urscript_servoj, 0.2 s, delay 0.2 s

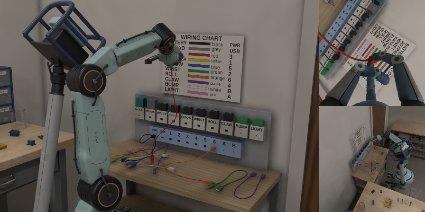R joints 20 -22 83 44 59 -44, 479 14 471, 82 30 -49, 47 16 87, 21, tips 0 28 101, 13 2 142, -13 3 142. Torso joints 48. Base. Camera -941 -800 652, 83 51 -22, 53 -85 1
servoj([0.3564, -0.3905, 1.4466, 0.7700, 1.0323, -0.7599])
rq_move(218)
set_thumb([0.000, 0.028, 0.101])
set_index([0.013, 0.002, 0.142])
set_middle([-0.013, 0.003, 0.142])
set_torso([0.048])
set_base([0.000, 0.000, 0.0000])

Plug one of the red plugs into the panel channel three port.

servoj([0.4076, -0.3737, 1.2976, 0.5780, 1.0453, -0.4950])
rq_move(245)
set_index([-0.005, 0.001, 0.132])
set_middle([0.005, 0.001, 0.133])
set_base([0.000, 0.000, -0.0002])
